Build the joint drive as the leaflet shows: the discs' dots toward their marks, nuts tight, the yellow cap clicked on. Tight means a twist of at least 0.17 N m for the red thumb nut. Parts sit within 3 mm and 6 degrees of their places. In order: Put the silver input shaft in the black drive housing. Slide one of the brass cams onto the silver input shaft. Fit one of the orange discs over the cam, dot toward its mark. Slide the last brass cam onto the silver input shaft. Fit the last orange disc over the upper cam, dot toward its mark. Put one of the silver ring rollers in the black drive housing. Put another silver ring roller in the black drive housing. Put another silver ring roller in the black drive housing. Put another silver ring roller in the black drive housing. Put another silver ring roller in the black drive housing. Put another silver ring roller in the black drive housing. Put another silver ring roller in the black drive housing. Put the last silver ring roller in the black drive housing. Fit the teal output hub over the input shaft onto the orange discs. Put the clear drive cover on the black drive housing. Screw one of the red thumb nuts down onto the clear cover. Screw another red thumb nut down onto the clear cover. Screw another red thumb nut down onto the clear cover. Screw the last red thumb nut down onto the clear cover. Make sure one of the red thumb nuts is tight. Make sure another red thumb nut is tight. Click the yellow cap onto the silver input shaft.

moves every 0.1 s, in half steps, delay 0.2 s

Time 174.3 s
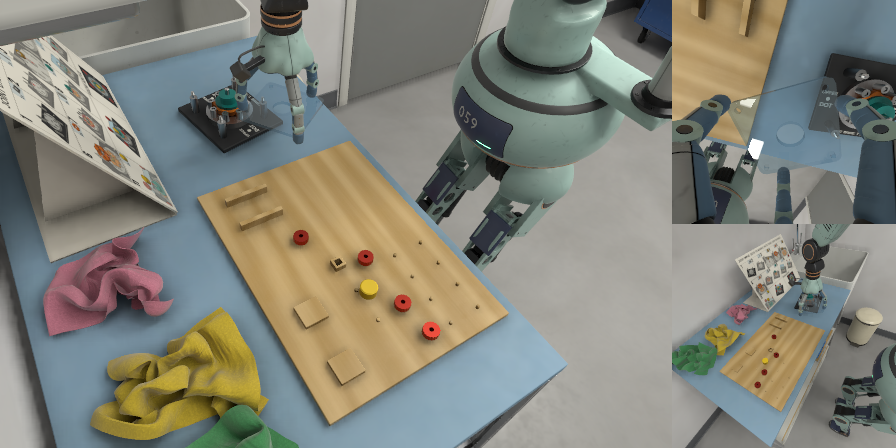C551 R479631422500600501466499594126t500427647i561535647m439534647e536502434

R417500553500538500500
R424506549501534502500
R437512540501528502500
R462516522501516502500
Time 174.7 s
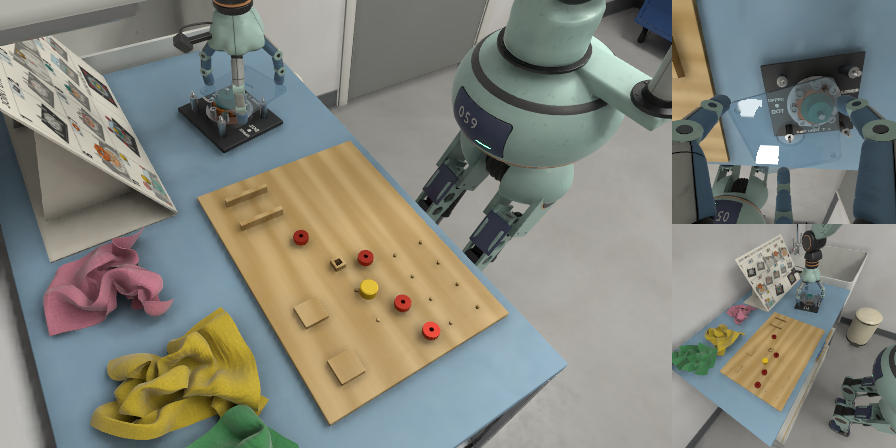C551 R460631434502600501494499600126t500427647i561535647m439534647e526510439

R485518510501506502500
R496512502501502502500
Ri490491502
R500500500
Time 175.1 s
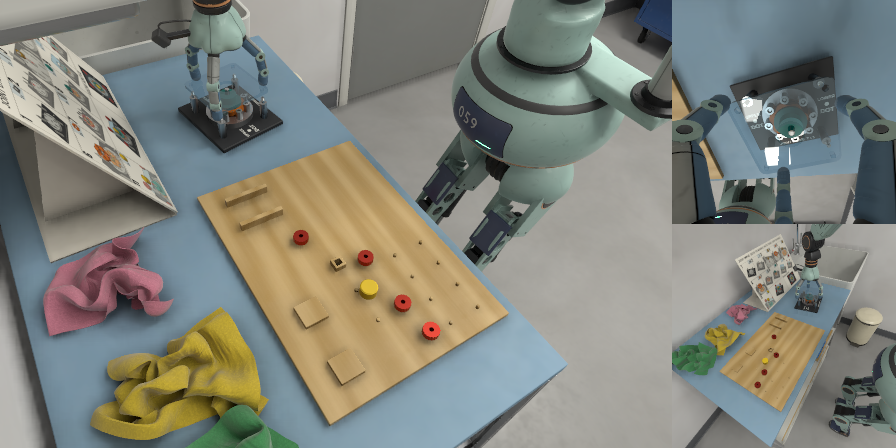C551 R453635438501600501505499600126t500427647i561535647m439534647e520516442

R500500500
hold
R500506500
R501512502
R501512502
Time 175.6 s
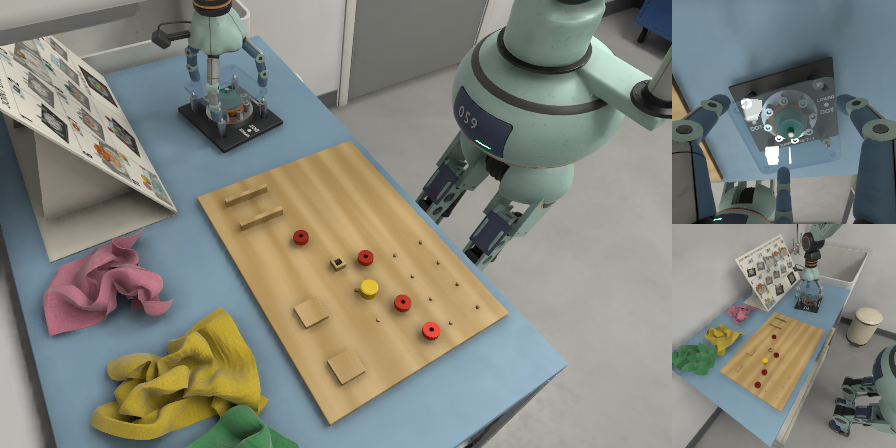C551 R453635438501600501505499600126t500427647i562534647m439534647e520517442

R501508502
R501506502
R500506500m509492502
hold
